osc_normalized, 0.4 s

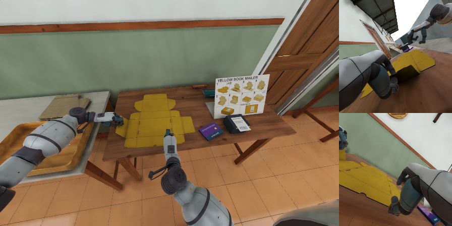R 525 -61 843, 63 -10 -77, 76 -12 64, 26, tips 24 26 133, 25 90 135, 8 54 93. L 708 248 822, 3 -54 -84, -4 84 -54, 0, tips 23 -47 133, 28 -66 134, 9 -56 79. Base. Head -9 47. Camera 185 -12 1460, 67 -10 -73, -15 -99 0

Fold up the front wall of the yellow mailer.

[0.013, 0.145, -0.074, -0.017, -0.091, -0.170, 0.56, 0.000, 0.000, 0.000, 0.000, 0.000, 0.000, 0.000, 0.000, 0.000, 0.000, 0.000, 0.000, 0.000, 0.000, 0.000, 1.00, 0.000, 0.000, 0.000, 0.000, 0.000, 0.000, 0.000, 0.000, 0.000, 0.000, 0.000, 0.000, 0.000, 0.000]
